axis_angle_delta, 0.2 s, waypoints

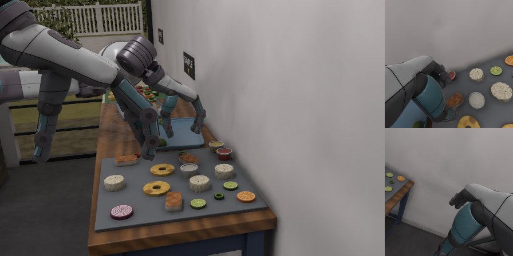R 582 -329 312, 1 0 -100, 100 0 1, 119, tips 21 -14 152, 30 130 154, 6 130 155. L 731 211 139, 0 1 -100, -93 -37 0, 62, tips 21 -17 153, 34 -99 154, 9 -99 154. Camera 679 -805 496, 7 94 -33, 100 -9 -3

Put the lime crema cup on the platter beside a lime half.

right position: 0.0 0.0 0.0; rotation: 0.91 -0.35 0.23 0.1; thumb: 0.0 0.0 0.0; index: 0.0 0.0 0.0
left position: 1.2 -3.6 -2.6; rotation: -0.07 -0.23 -0.97 2.1; thumb: 0.0 0.0 0.0; index: 0.0 0.0 0.0; middle: 0.0 0.0 0.0
